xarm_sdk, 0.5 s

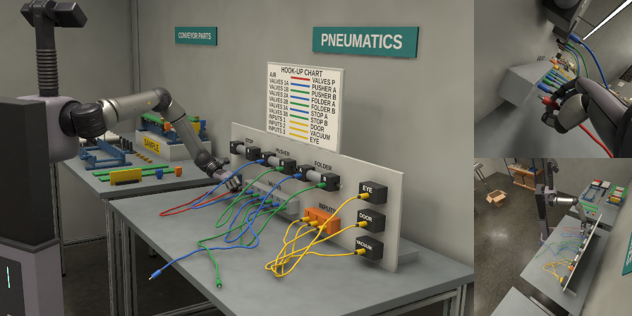R 470 -491 902, 11 -53 -84, -51 -75 41, 2, tips 14 28 90, 16 47 92, 5 37 53, -8 36 47. Base. Camera -1215 -1453 1488, 84 49 -23, 50 -87 1
arm.set_servo_cartesian([470.4, -490.5, 901.9, 153.9, -20.8, -24.4])
arm.set_gripper_position(18)
arm.move_thumb(14.1, 28.1, 90.1)
arm.move_index(15.5, 47.4, 91.9)
arm.move_middle(5.5, 37.5, 52.6)
arm.move_ring(-8.3, 36.5, 46.9)
base.move(0.0, 0.0, 0.0)

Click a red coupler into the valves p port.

arm.set_servo_cartesian([467.6, -489.2, 902.8, 154.3, -20.5, -24.5])
arm.set_gripper_position(4)
arm.move_thumb(16.2, 40.0, 85.2)
arm.move_index(17.5, 35.4, 85.0)
arm.move_middle(5.5, 38.5, 51.6)
arm.move_ring(-8.3, 36.5, 45.9)
base.move(-0.2, 0.1, 0.0)
